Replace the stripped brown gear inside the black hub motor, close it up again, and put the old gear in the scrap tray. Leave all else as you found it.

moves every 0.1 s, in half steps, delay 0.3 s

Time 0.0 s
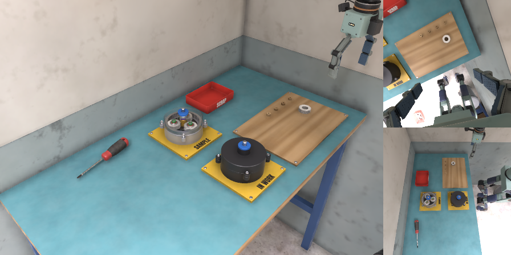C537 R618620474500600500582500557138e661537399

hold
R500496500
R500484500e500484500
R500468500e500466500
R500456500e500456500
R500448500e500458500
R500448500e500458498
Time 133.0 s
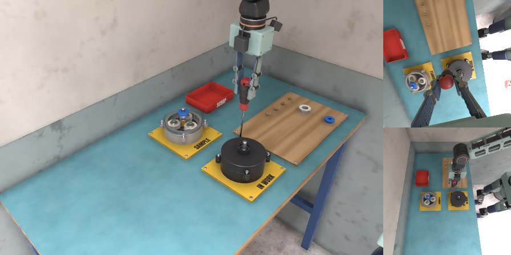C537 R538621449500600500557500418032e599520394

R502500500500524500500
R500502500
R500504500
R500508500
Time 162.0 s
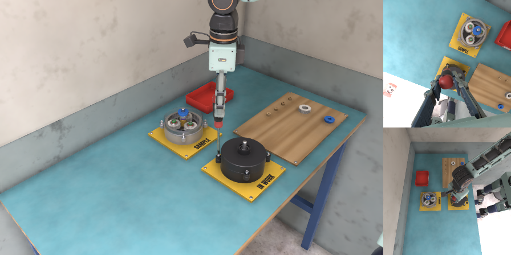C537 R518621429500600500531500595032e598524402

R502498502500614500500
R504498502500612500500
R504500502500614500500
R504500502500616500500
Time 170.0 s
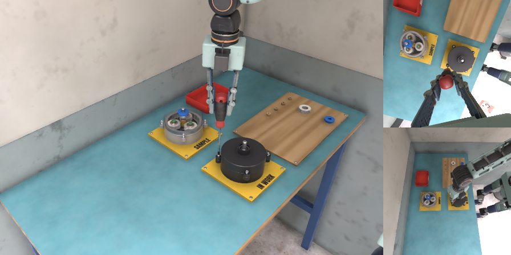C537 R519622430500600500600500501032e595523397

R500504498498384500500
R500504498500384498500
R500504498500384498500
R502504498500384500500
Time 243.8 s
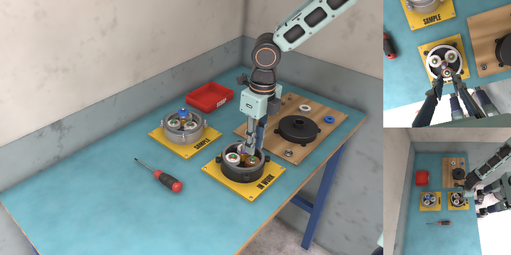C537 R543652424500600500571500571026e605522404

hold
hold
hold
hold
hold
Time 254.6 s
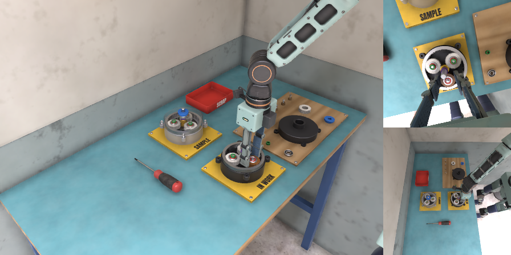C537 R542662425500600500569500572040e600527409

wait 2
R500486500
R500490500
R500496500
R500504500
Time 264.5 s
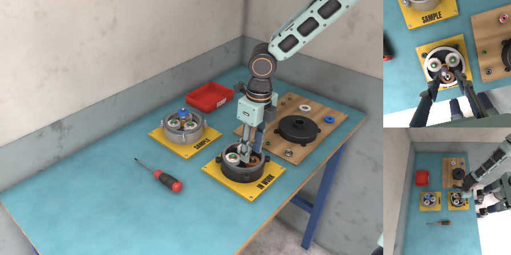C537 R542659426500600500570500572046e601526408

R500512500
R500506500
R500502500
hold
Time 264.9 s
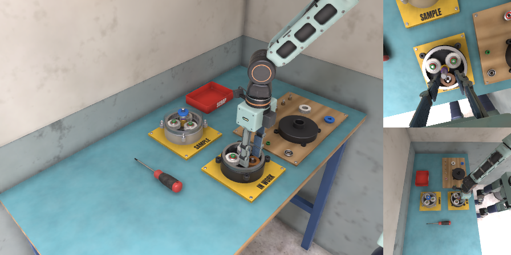C537 R542662425500600500570500572046e599527409

R500500500500500500460
R500500500500500500460
R500500500500500500460
R500500500500500500490
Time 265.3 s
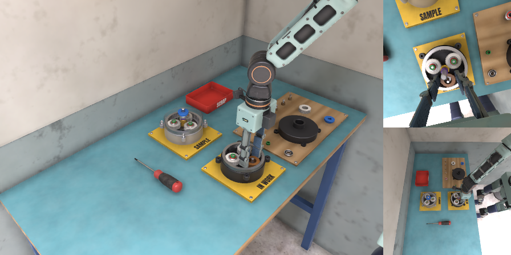C537 R542663425500600500570500572045e599527409

R500500500500500500490
R500500500500500500490
hold
hold
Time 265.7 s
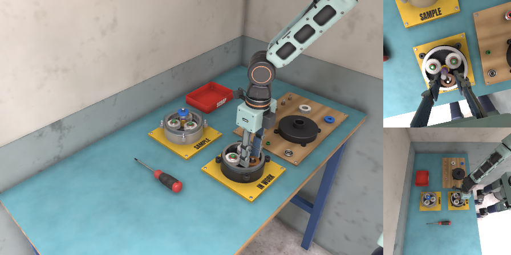C537 R542663425500600500570500572040e599528409

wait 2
R500498500
R500492500
R500484500
R500474500
R500466500e520486494
R500460500
R500450502
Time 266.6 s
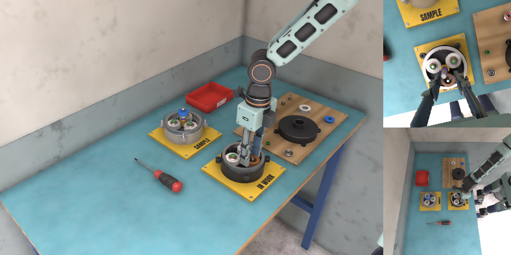C537 R542660425500600500569500572040e601526408

R502444506
R506448526
R512458550
R517478574
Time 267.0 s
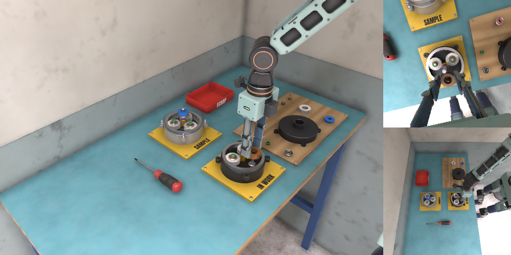C537 R542650426500600500569500572040e606522405

R521498592
R523518598
R523532596
R521546592
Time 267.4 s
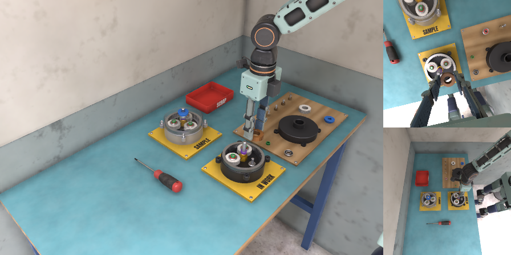C537 R545643438500600499569500572040e610523409

R519556586e499548558
R519566580e497552558
R517570568e492552552
R510568548e490546540
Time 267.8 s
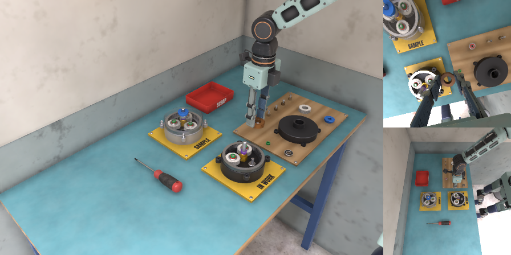C537 R550651459500600499570501572040e609532421

R506562528e488540530
R502546512
R500530504
R500518500
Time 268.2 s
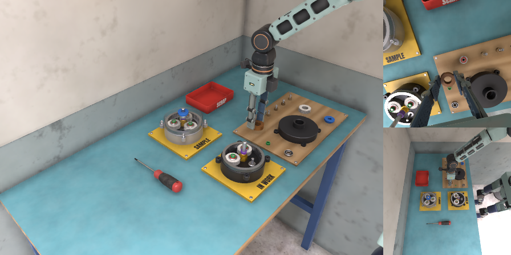C537 R553666472500600499570501572040e608543431

R500510498500500500514
R500504498
hold
hold
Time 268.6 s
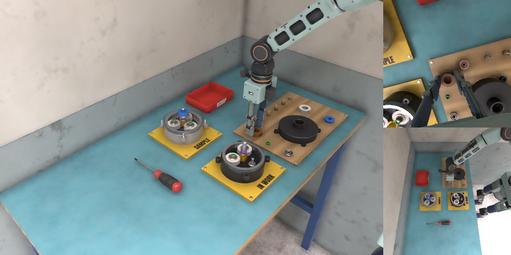C537 R553672473500600500570500572040e606545432

hold
hold
R500490500
R502480502
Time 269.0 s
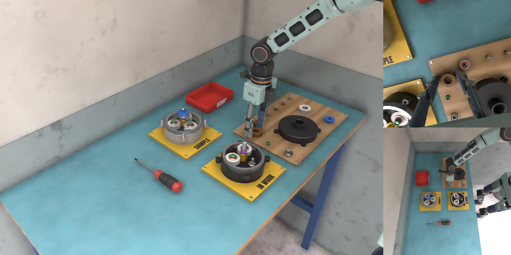C537 R553673472500600500570500572054e606545432

R514466510
R528458520
R550464536
R570474549
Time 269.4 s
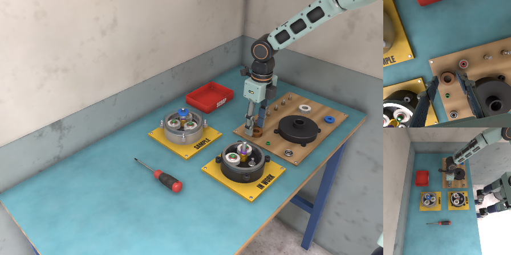C537 R554668473500600500570500572054e608543431

R583482557
R587490559
R587496559
R587502559e550514520
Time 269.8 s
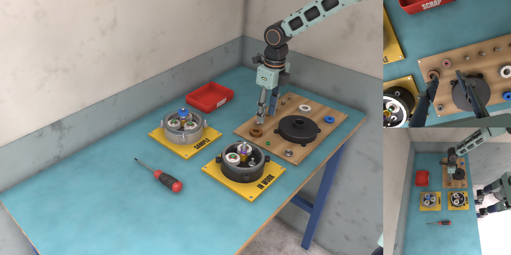C537 R568662483500600500570501572054e617540432

R587506561e550518522
R585510557e542522522
R581514555e538524522
R572518551e534526520
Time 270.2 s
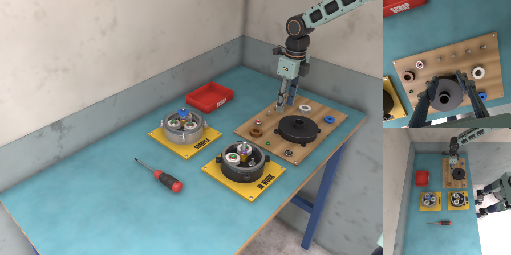C537 R587662496499600499570501572054e628542436

R550516538e522522516
R532512522e512514510
R514506510e504506502
Re500502500
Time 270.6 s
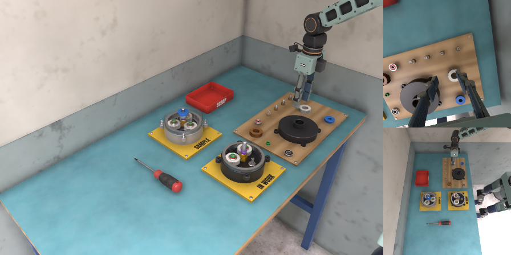C537 R602665506499600499570501572054e635548440

hold
hold
hold
hold
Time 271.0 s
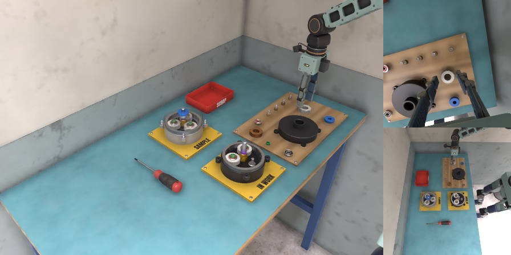C537 R604666508500600499570501572054e636549441

hold
R500508500
R500516500
R500524500
R500528500
R500522500
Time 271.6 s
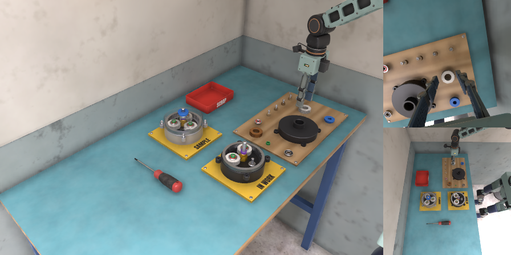C537 R604667508500600500570501572054e636550441

R498514500
hold
R500502500
R502500500500500500460
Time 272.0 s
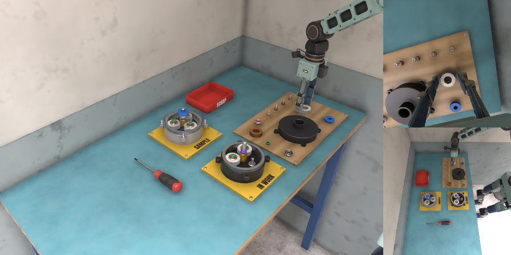C537 R603672508500600500570501572054e635552443

R500500500500500500460
R500500500500500500460
R500500500500500500460
R500500500500500500490
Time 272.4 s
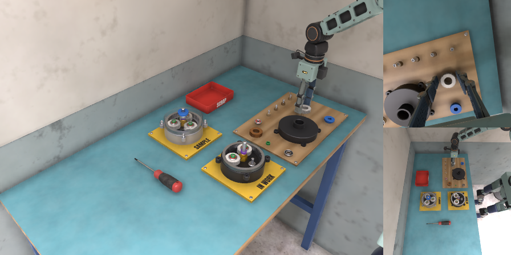C537 R603673508500600500570501572050e635552443

R500500500500500500490
R500500500500500500490
hold
hold
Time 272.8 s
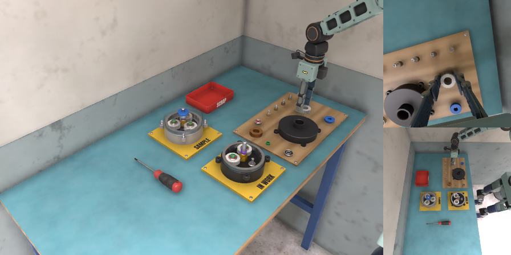C537 R603673508500600500570501572040e635552443

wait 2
R500492500
R498484498
R494466492
R486454482
R472450462
R457458440
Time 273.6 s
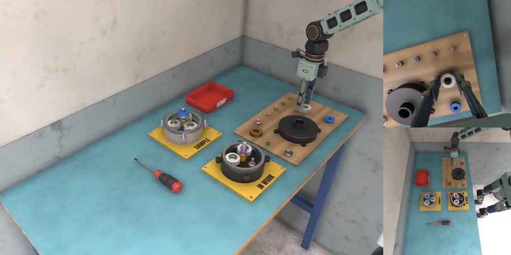C537 R603670507500600500570501572040e635550441

R445466428
R439474423e478456462
R439478419e478460462
R437476417e476462460
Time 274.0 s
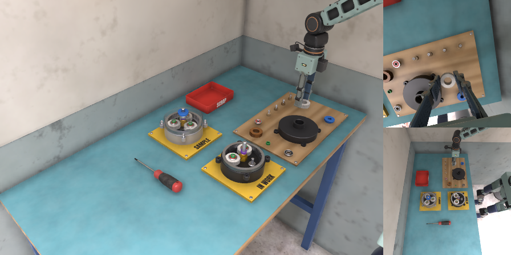C537 R596660498500600500570500572040e632539433

R439476417e476466460
R439476419e474468460
R437476419e474472460
R439476421e474474462
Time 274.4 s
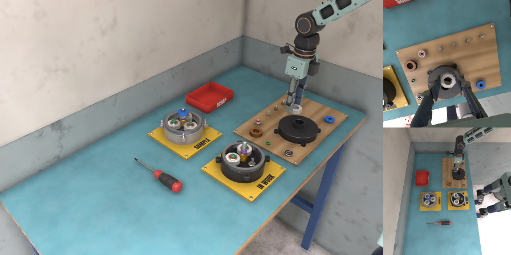C537 R583655480500600500570500572040e626530425

R439478419e476476462
R437476419e476478462
R437476417e476482462
R439478419e476484466
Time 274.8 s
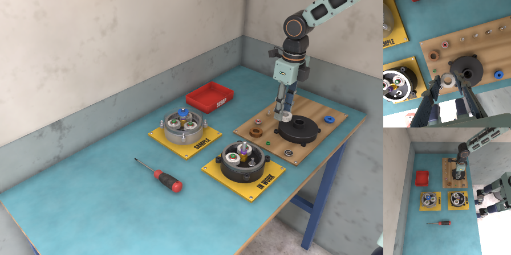C537 R569650462500600500570500572040e621524416

R437480417e474488468
R439486419
R441498423
R447512430
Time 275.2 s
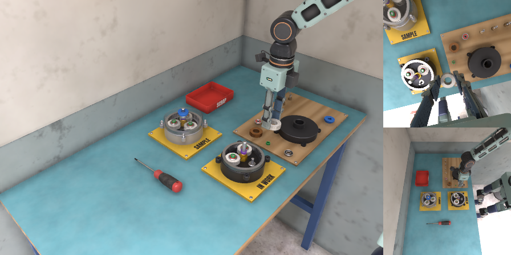C537 R556645444500600500569500572040e615521408

R460534448
R476552468
R490552488
R498538496
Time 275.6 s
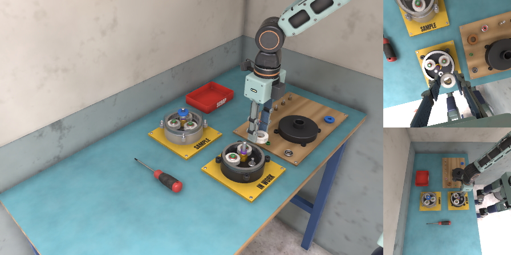C537 R544646428500600500569500572040e607521405

R500520500
hold
hold
hold
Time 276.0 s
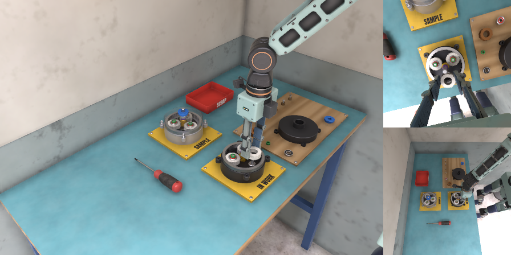C537 R542655425500600499570500572040e603525407

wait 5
R502502502
R502506502
R502512500
R500516500
R500518500
